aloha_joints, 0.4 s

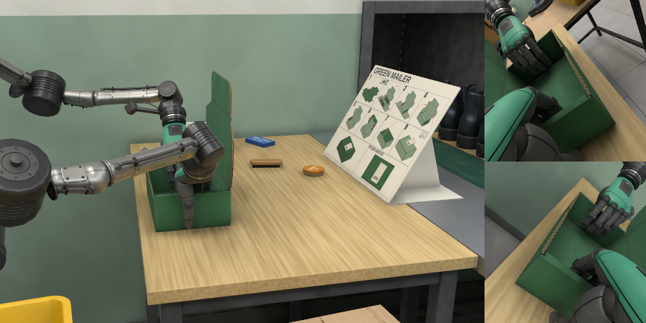R joints 41 42 -37 87 89 -73 -65, 503 -169 778, 1 9 -100, 11 99 9, 31, tips 15 24 124, 20 69 125, 3 70 126, -12 70 121, -28 73 109. L joints 54 23 -46 70 84 -79 -71, 532 58 780, -1 -8 -100, 13 99 -8, 31, tips 15 -24 125, 21 -70 125, 4 -69 125, -12 -70 122, -27 -72 110. Torso joints 227. Base. Camera 231 -1189 1211, 34 89 -29, 93 -36 0
[0.950, 0.405, -0.804, 1.216, 1.473, -1.375, -1.243, 0.32, 0.015, -0.024, 0.125, 0.021, -0.070, 0.125, 0.004, -0.069, 0.125, -0.012, -0.070, 0.122, -0.027, -0.072, 0.110, 0.711, 0.735, -0.641, 1.510, 1.545, -1.267, -1.129, 0.32, 0.015, 0.024, 0.124, 0.020, 0.069, 0.125, 0.003, 0.070, 0.126, -0.012, 0.070, 0.121, -0.028, 0.073, 0.109, 0.227, 0.000, 0.000, 0.000]

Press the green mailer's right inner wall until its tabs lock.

[0.994, 0.429, -0.777, 1.290, 1.509, -1.445, -1.165, 0.33, 0.015, -0.023, 0.124, 0.021, -0.069, 0.125, 0.004, -0.069, 0.125, -0.012, -0.070, 0.122, -0.027, -0.072, 0.110, 0.753, 0.791, -0.628, 1.607, 1.593, -1.306, -1.024, 0.32, 0.015, 0.024, 0.124, 0.020, 0.069, 0.125, 0.003, 0.070, 0.126, -0.012, 0.071, 0.121, -0.028, 0.073, 0.109, 0.227, 0.000, 0.000, 0.000]
